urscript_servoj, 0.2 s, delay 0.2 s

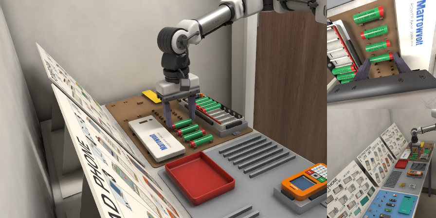R joints 79 96 -100 116 -88 79 103, 645 -162 30, -1 1 -100, 92 40 0, 64. Torso joints 614. Base. Camera 670 556 405, 3 -90 -43, -99 2 -10
servoj([1.3799, 1.6751, -1.7394, 2.0307, -1.5426, 1.3752, 1.8017])
rq_move(107)
set_torso([0.614])
set_base([0.000, 0.000, 0.0000])

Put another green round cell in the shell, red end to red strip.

servoj([1.4974, 1.7471, -1.6398, 2.1386, -1.4498, 1.4200, 1.7845])
rq_move(129)
set_base([0.000, 0.000, 0.0001])
